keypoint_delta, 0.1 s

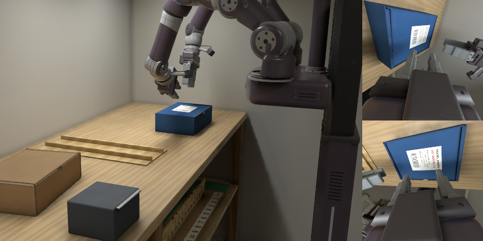R 35 268 1775, -10 95 -29, 33 31 89, 60. L -15 282 1638, 29 55 79, 18 -84 51, 29. Base. Camera 447, 0 23 97, 100 -2 0

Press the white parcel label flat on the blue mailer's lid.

R507480518500500500500500500 L500500500 B500500500
